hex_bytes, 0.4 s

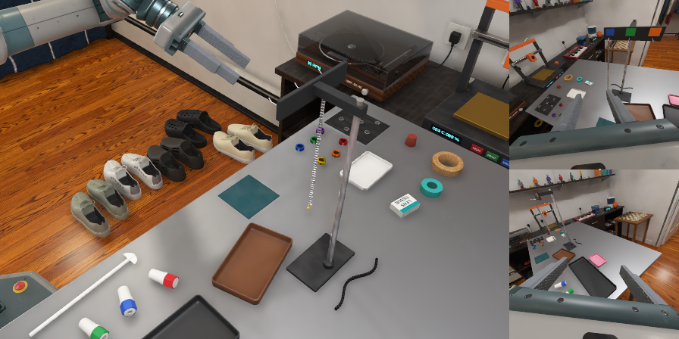R -342 568 261, 88 43 20, 7 28 -96, 128. L -31 497 847, 82 51 -26, -29 -2 -96, 59. Camera 838, 1 68 74, 100 -1 0

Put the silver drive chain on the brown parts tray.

8017F5807800800800000A8B9C8AF47D3727849BC0
